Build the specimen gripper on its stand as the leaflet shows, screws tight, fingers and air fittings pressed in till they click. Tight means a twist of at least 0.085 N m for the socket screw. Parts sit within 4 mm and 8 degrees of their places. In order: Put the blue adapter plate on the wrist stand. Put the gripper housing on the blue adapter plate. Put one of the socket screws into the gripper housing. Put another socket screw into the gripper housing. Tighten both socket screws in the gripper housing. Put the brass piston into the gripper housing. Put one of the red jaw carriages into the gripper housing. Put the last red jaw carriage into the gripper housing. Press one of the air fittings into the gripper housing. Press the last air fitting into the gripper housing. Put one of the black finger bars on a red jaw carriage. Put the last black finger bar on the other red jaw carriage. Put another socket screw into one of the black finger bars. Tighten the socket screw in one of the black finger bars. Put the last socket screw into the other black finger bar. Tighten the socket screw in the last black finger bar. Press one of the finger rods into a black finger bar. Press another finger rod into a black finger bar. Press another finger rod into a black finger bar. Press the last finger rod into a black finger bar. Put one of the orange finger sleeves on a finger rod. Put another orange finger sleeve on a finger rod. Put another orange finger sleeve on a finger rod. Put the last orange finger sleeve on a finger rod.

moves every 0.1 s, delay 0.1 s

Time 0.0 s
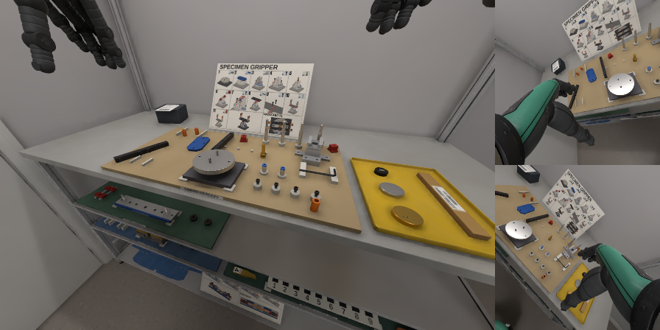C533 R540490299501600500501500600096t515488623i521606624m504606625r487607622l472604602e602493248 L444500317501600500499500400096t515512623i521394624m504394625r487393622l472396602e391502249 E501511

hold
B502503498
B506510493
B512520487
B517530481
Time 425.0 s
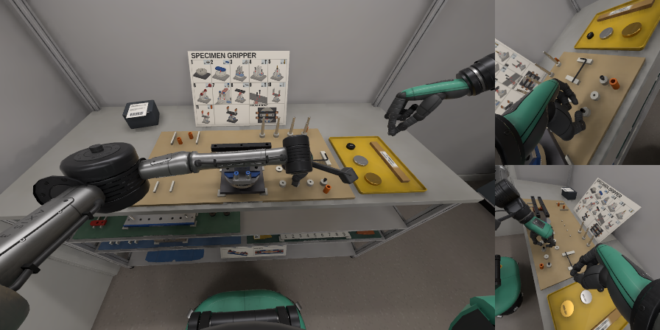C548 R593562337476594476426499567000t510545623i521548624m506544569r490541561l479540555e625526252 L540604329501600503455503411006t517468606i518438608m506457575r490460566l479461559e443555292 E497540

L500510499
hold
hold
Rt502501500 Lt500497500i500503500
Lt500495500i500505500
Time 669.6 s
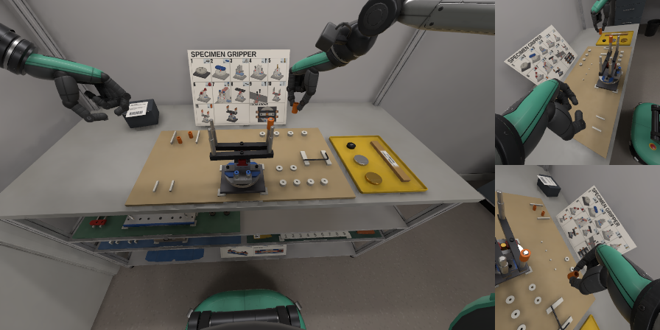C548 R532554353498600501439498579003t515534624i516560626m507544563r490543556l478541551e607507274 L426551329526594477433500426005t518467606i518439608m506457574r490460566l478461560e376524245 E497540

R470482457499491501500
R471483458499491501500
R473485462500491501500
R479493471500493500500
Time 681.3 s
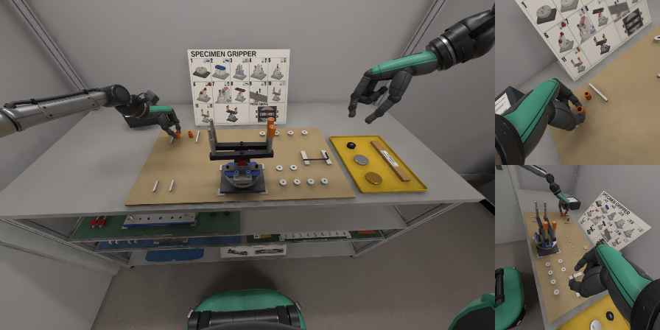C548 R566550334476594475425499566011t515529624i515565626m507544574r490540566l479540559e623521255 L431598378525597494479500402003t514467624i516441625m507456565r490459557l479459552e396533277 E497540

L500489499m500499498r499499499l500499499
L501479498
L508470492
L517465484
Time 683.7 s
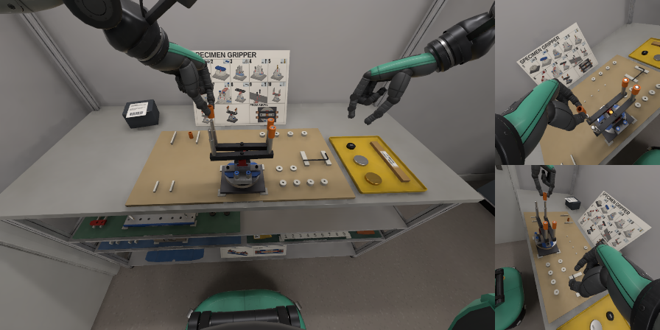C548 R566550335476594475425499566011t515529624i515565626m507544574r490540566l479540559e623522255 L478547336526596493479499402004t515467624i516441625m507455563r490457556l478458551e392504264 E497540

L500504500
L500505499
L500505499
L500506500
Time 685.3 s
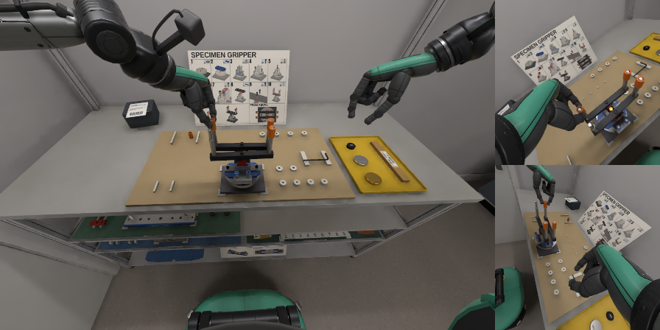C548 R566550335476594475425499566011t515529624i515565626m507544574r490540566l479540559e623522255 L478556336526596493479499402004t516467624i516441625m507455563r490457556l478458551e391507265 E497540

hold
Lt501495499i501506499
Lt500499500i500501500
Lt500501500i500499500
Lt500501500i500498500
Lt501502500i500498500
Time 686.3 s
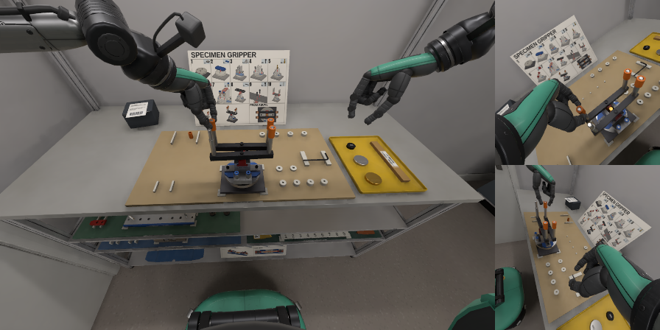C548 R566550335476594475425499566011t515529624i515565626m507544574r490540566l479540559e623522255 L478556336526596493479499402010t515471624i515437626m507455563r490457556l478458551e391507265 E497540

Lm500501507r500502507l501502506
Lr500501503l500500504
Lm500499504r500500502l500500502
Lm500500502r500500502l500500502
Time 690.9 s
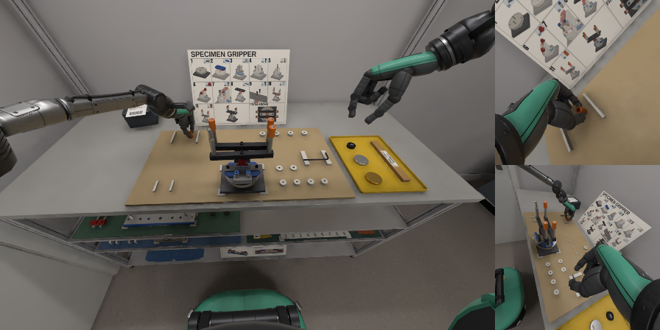C548 R566550335476594475425499566011t515529624i515565626m507544574r490540566l479540559e623521255 L441604387500600500479500402004t515468625i516441626m506456574r490460566l479461560e409531287 E497540

L499499500t501489497i501509497l501499497
L499494500m500500497r500500497
L500488500m500500497r500500497l501500497
L500486500t501491497m500500497l500500498
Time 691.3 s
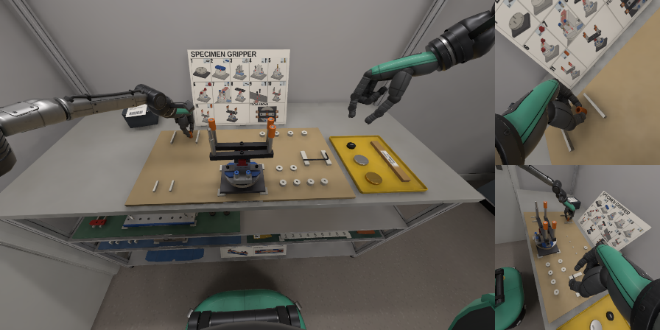C548 R566550335476594475425499566011t515529624i515565626m507544574r490540566l479540559e623521255 L441603387500600500479500402003t515467624i516442625m506456571r490460563l479460557e409531286 E497540

L500488500m500500497r500500497l500500498
Lm500500497r500499497l500500498
L500498500
Lm500500497r500499498l500499498
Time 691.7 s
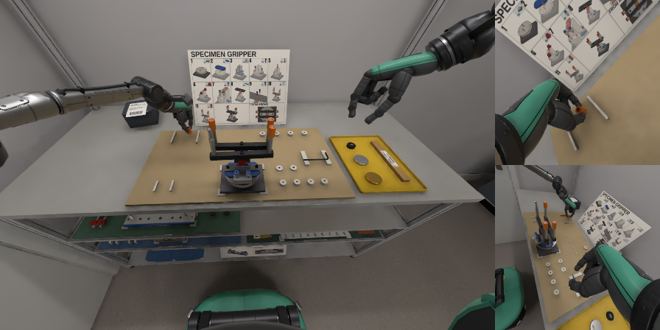C548 R566550335476594475425499566011t515529624i515565626m507544574r490540566l479540559e623521255 L441598387500600500479500402003t515467624i516442625m506456568r490460559l479460554e408529286 E497540

hold
L500497499m500500497r500499498
L500489499
L500478500m500499498r499499499l500499499
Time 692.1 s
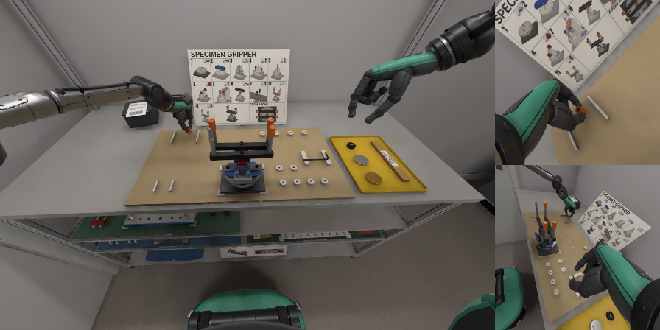C548 R566550335476594475425499566011t515529624i515565626m507544574r490540566l479540559e623521255 L441598387500600500479500402003t515467624i516442625m506456564r490459557l478459552e408529286 E497540

L500464500
L500454500e499479497
L500449500e500477496
L501447499e501480497
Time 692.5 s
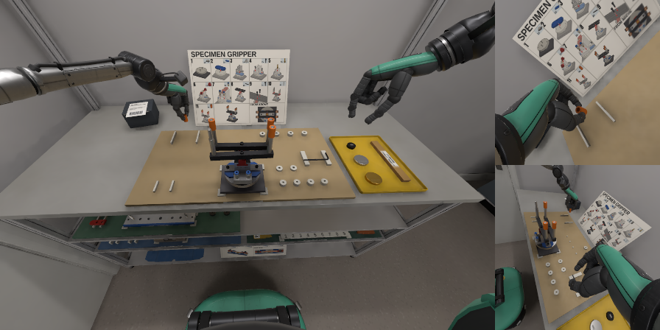C548 R566550335476594475425499566011t515529624i515565626m507544574r490540566l479540559e623522255 L441581387500600500479500402004t515467624i516442625m506455563r490458556l478458551e407523285 E497540

L501449496e500481496
L505451491e498479494
L514465477499503500500e490480486
L522479464500505500500
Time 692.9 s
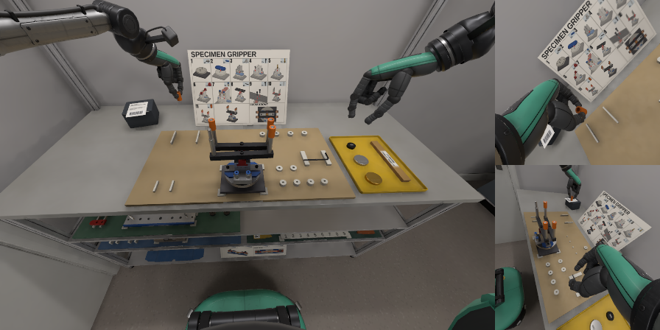C548 R566550335476594475425499566011t515529624i515565626m507544574r490540566l479540559e623521255 L443560384501600500478500402004t515467624i516442625m506455563r490458556l478458551e407514282 E497540

L525486458500505500500
L527489456499506500500
L528489456499506499500
L527490456500506499500e488489483
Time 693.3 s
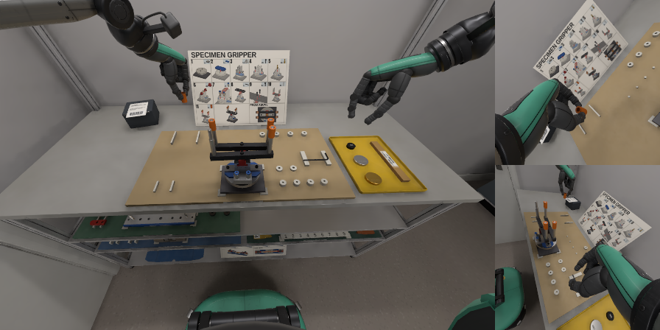C548 R566550335476594475425499566011t515529624i515565626m507544574r490540566l479540559e623522255 L454554366500600500470501405004t515467624i516442625m506455563r490458556l478458551e399509274 E497540

L527489455500505500500
L528489455499505500500
L528489456499506500500
L528490456499506499500
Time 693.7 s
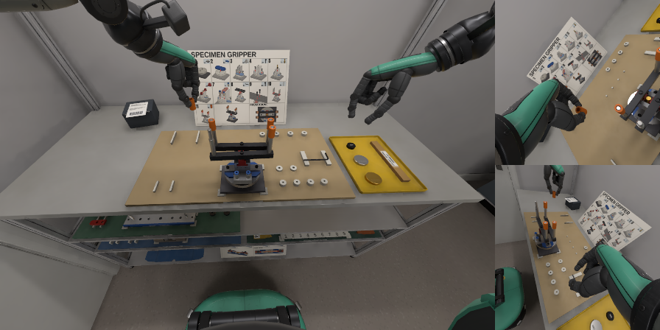C548 R566550335476594475425499566011t515529624i515565626m507544574r490540566l479540559e623522255 L466549347501600501463501407004t515467624i516442625m506455563r490458556l478458551e394504267 E497540

L527490457499506499500e498491491
L525491460499505500500e499490492
L519497470499504500500e501493496
L512504481
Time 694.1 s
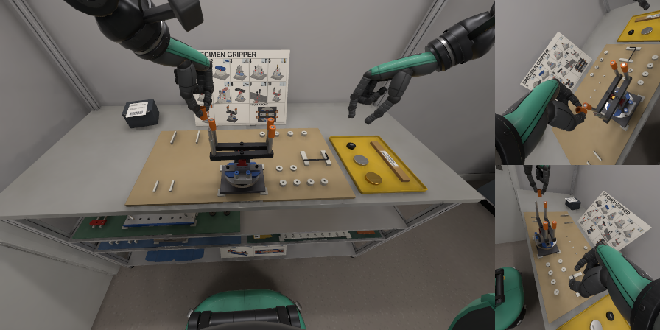C548 R566550335476594475425499566011t515529624i515565626m507544574r490540566l479540559e623521255 L477545330501600501456501410004t515467624i516442625m506455563r490458556l478458551e393501263 E497540

L506505491
L502502498500501500500
L500500500
hold
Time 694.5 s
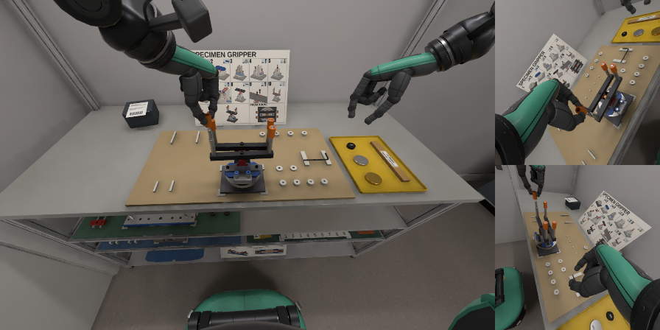C548 R566550335476594475425499566011t515529624i515565626m507544574r490540566l479540559e623521255 L479546326501600501454501411004t515467624i516442625m506455563r490458556l478458551e393500263 E497540

L500500500
L500502501
L499504501
L499505501
L500505500
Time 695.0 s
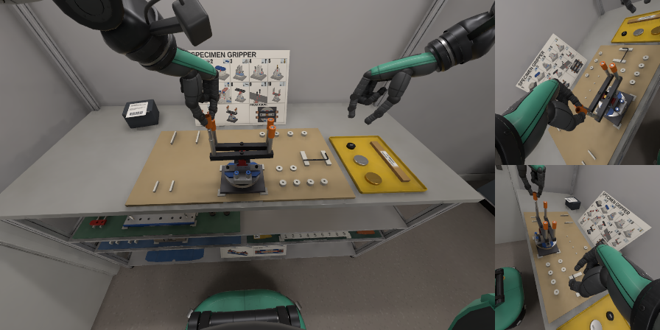C548 R566550335476594475425499566011t515529624i515565626m507544574r490540566l479540559e623522255 L479547327501600501454501411004t515467624i516442625m506455563r490458556l478458551e393501263 E497540

L500505500
L500505500
L500505500
L500505499
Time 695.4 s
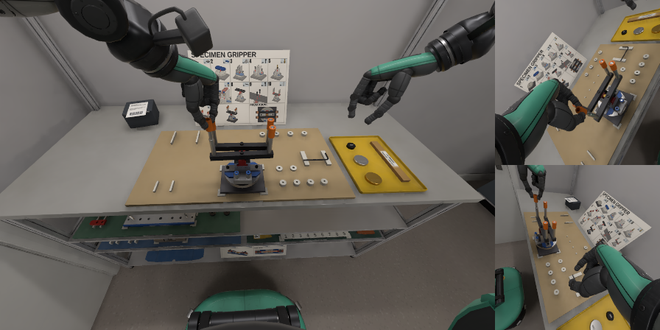C548 R566550335476594475425499566011t515529624i515565626m507544574r490540566l479540559e623522255 L479550327501600501454501411004t515467624i516442625m506455563r490458556l478458551e392502263 E497540

L500505499
L500505500
L499505500
L500505500
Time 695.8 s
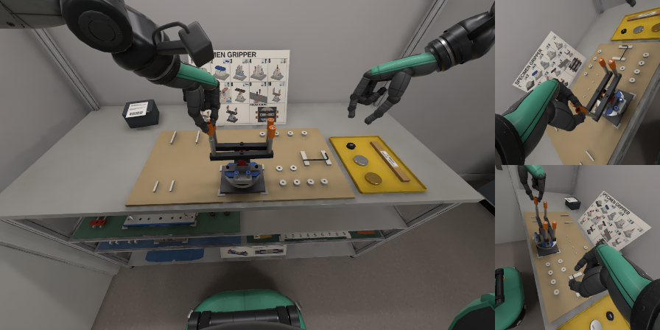C548 R566550335476594475425499566011t515529624i515565626m507544574r490540566l479540559e623522255 L479552327501600501454501411004t515467624i516442625m506455563r490458556l478458551e392502264 E497540

L500504500
L500504500
L500505500
L500505499
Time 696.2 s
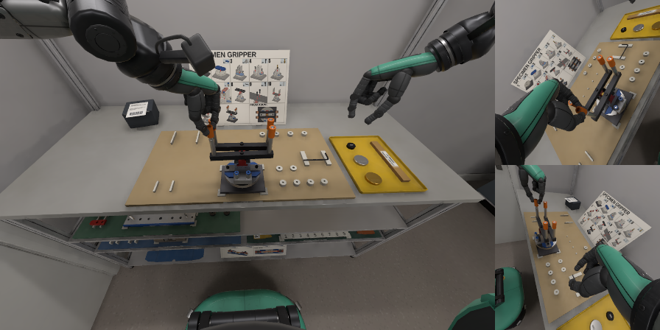C548 R566550335476594475425499566011t515529624i515565626m507544574r490540566l479540559e623522255 L479554327501600501454501411004t515467624i516442625m506455563r490458556l478458551e392503264 E497540

L500504499
L500503500
hold
hold
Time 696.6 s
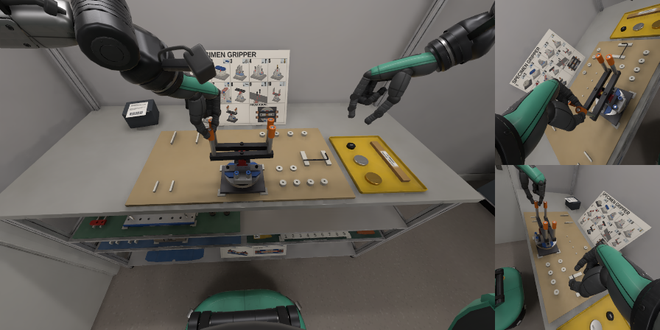C548 R566550335476594475425499566011t515529624i515565626m507544574r490540566l479540559e623522255 L479556327501600501454501411004t515467624i516442625m506455563r490458556l478458551e392504264 E497540

Lt500493498i501507497r500499500
Lt500497499i501503499
Lt500501500i500499500r500501500
Li500499500r500501500
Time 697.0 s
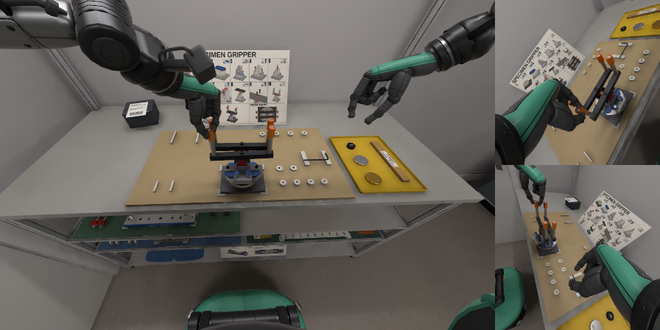C548 R566550335476594475425499566011t515529624i515565626m507544574r490540566l479540559e623522255 L479556327501600501454501411005t515468624i516441625m506455563r490458556l478458551e392504264 E497540

Lt500502500i499498500
Lt500502500i499498500
Lt500503500i499497500
Li500496500m500500502r500501502l500501501
Lt501501500m500502506r500501506l501503503
Li500498500m500501504l501502505
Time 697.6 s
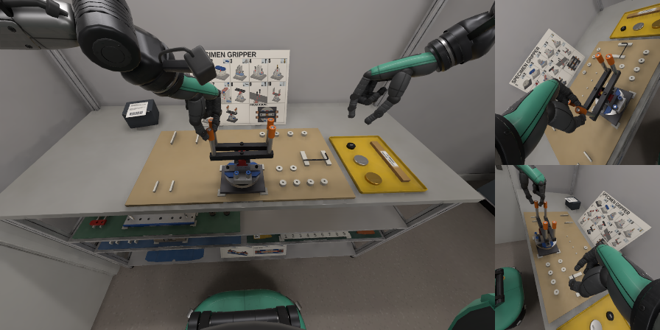C548 R566550335476594475425499566011t515529624i515565626m507544574r490540566l479540559e623521255 L479556327501600501454501411010t515471624i515437625m506455563r490459557l478459551e392504264 E497540

Lm500501506l501501503
Lt500500501m500500505r500500502l500500502
Lm500500505r500500502l500500502
Lr500500502
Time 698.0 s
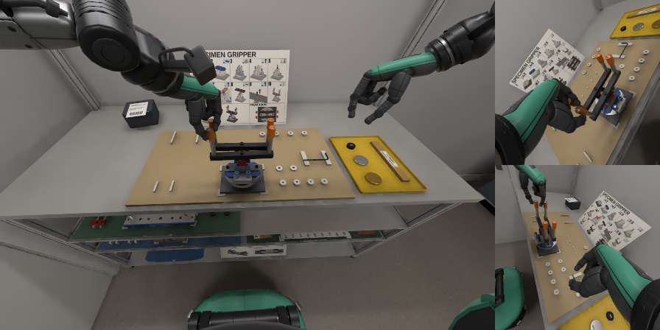C548 R566550335476594475425499566011t515529624i515565626m507544574r490540566l479540559e623522255 L479556327501600501454501411011t516471624i515435625m507457570r490460562l479461556e392504264 E497540

Lm500500502r500500502l501500502
L500498500r500500502
L498490500500500499500r500500502l500500502
L493481500499501499500
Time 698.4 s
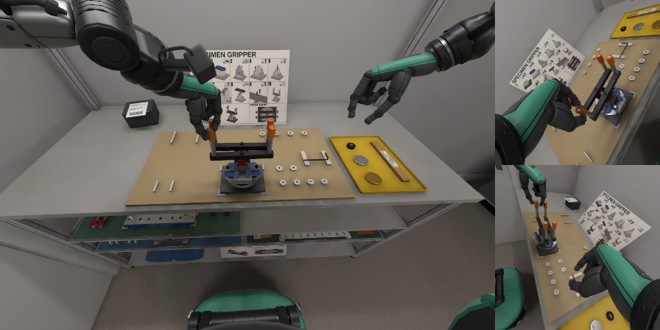C548 R566550335476594475425499566011t515529624i515565626m507544574r490540566l479540559e623521255 L479556327501600501454501411011t515471625i515435625m507457574r490460565l479461558e392504264 E497540

L477479501498503496500l500500501e485505482
L459483502496506494500
L448487503495507492500
L443492504494508491500
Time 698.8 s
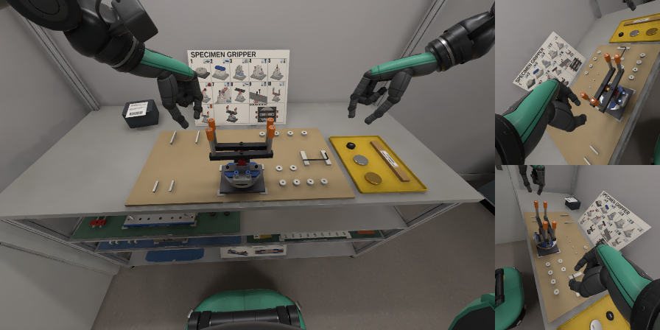C548 R566550335476594475425499567011t515529624i515565626m507544574r490540566l479540559e623522255 L467548327508600497449501414011t515471625i515435625m507457574r490460566l478461559e385507257 E497540

L443497504493509491500
L444502504493509492500
L445507504493508492500e492513485
L447510504494508493500
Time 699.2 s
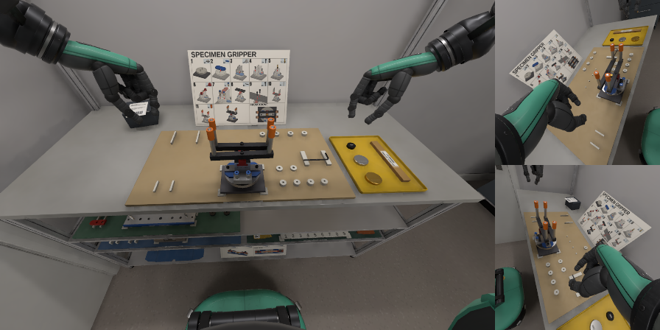C548 R566550335476594475425499567011t515529624i515565626m507544574r490540566l479540559e623521255 L443547328520597486439501421011t515471625i515435625m507457574r490460566l478461560e377518247 E497540

L458510503495506494500
L471509502496504496500
L485504501
L496501500499501500500
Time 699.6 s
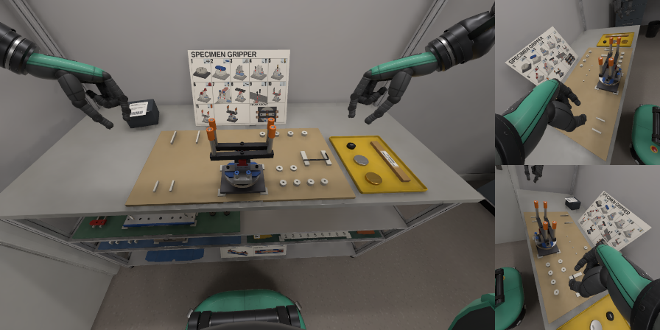C548 R566550335476594475425499567011t515529624i515565626m507544574r490540566l479540559e623521255 L427551329527594478433501426011t515471625i515435625m507457574r490460566l478461560e376522244 E497540

hold
hold
hold
hold
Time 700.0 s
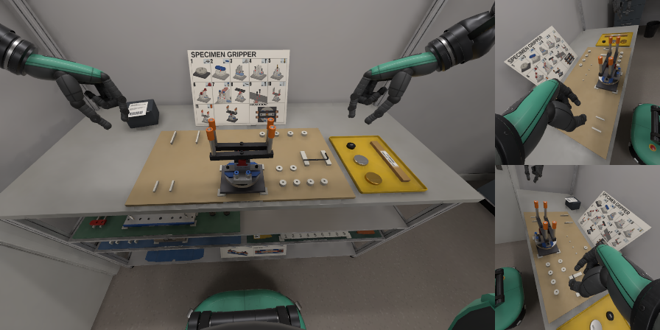C548 R566550335476594475425499567011t515529624i515565626m507544574r490540566l479540559e623521255 L426551329526594477433501426011t515471625i515435625m507457574r490460566l478461560e376522245 E497540

hold
hold
hold
hold
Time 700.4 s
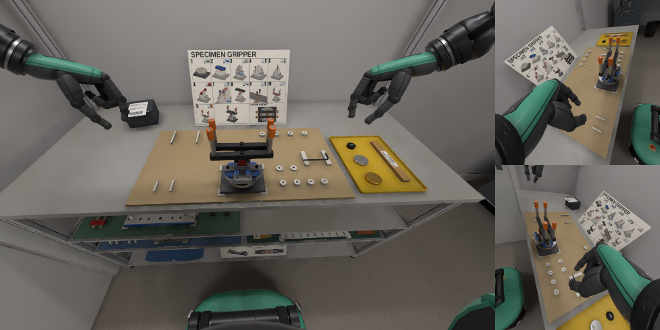C548 R566550335476594475425499566011t515529624i515565626m507544574r490540566l479540559e623521255 L426551329526594477433501426011t515471625i515435625m507457574r490460566l478461560e376522245 E497540

hold
hold
hold
hold
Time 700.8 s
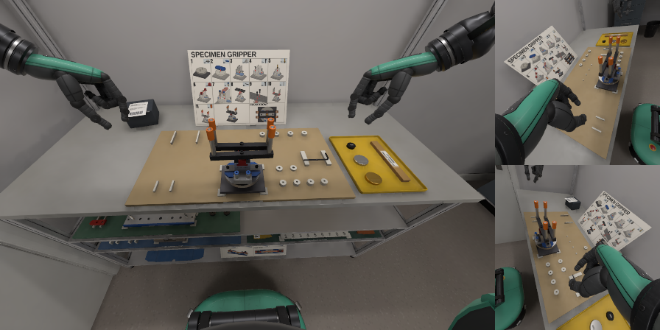C548 R566550335476594475425499566011t515529624i515565626m507544574r490540566l479540559e623521255 L426551329526594477433501426011t515471625i515435625m507457574r490460566l478461560e376522245 E497540

done
